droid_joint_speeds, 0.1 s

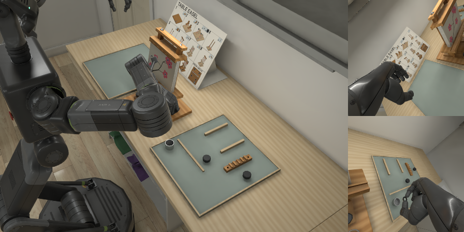R joints 112 48 -109 126 74 -102 127, 396 -243 1033, -5 2 -100, 60 -80 -5, 3, tips 18 34 106, 18 59 108, 6 44 67, -10 42 60, -21 40 55. L joints 116 66 -91 90 103 -75 -4, 497 344 1190, 0 0 -100, -87 50 0, 37, tips 15 -21 124, 21 -73 125, 4 -73 125, -12 -73 122, -27 -75 109. Torso joints 328. Base. Camera -40 -1010 1887, 37 61 -70, 85 -53 0

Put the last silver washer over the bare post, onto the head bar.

[0.23, -0.17, 0.33, -0.48, 0.28, 0.11, -1.03, 1.00, 0.000, 0.000, 0.000, 0.000, 0.000, 0.000, 0.000, 0.000, 0.000, 0.000, 0.000, 0.000, 0.000, 0.000, 0.000, 0.00, 0.00, 0.00, 0.00, 0.00, 0.00, 0.00, 0.61, 0.000, 0.000, 0.000, 0.000, 0.000, 0.000, 0.000, 0.000, 0.000, 0.000, 0.000, 0.000, 0.000, 0.000, 0.000, 0.001, 0.000, 0.000, 0.00]
